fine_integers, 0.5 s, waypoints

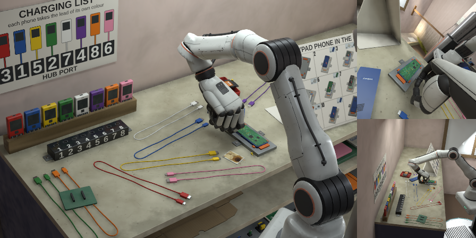R 480 -308 19, -2 1 -100, -99 12 2, 0, tips 25 56 155, 27 77 156, 9 64 92, -14 60 82, -31 59 74. Camera -144 1156 1139, 39 -72 -57, -85 -52 8
47957,-30789,1897,20747,-23526,-366,0,2483,5591,15451,2669,7674,15645,939,6365,9151,-1436,5961,8192,-3081,5857,7392

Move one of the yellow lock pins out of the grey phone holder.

48080,-29885,2036,24696,-19304,-312,0,2538,5862,15348,2715,7384,15500,939,6367,9141,-1462,5993,8185,-3032,5854,7370
